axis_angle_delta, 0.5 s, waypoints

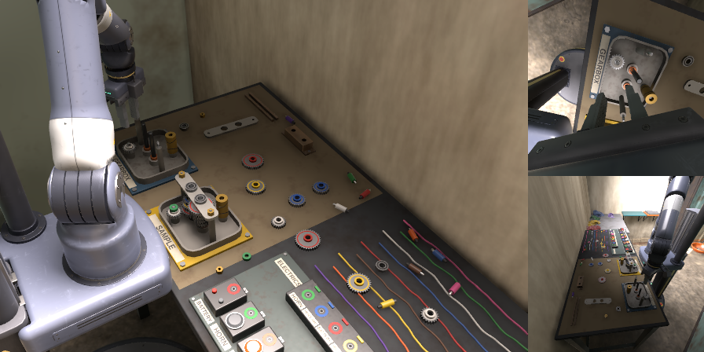R 255 347 155, 0 0 -100, 84 54 0, 33. Base. Camera -48 -752 939, 40 63 -67, 85 -53 1

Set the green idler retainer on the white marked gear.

position: 3.6 -18.0 1.2; rotation: 0.02 -0.04 -1.00 12.0
base: 0.0 0.0 0.0
